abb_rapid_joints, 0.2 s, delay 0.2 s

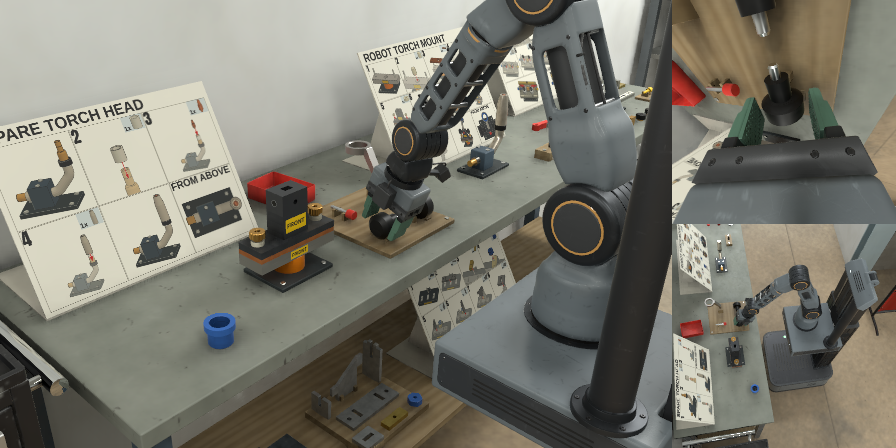R joints 4 15 133 9 11 78, 454 -23 46, 36 0 -93, -93 0 -36, 57. Torso joints 482. Base. Camera -273 878 616, 61 -65 -45, -73 -69 1
MoveAbsJ [4.1,15.4,132.7,8.8,10.9,77.7], vmax, fine, tool0;
g_MoveTo 56.5;
Set_torso [481.7];
Set_base [0.0,0.0,0.0];

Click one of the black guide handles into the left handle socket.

MoveAbsJ [4.1,17.1,132.1,10.0,9.6,76.5], vmax, fine, tool0;
g_MoveTo 16.5;
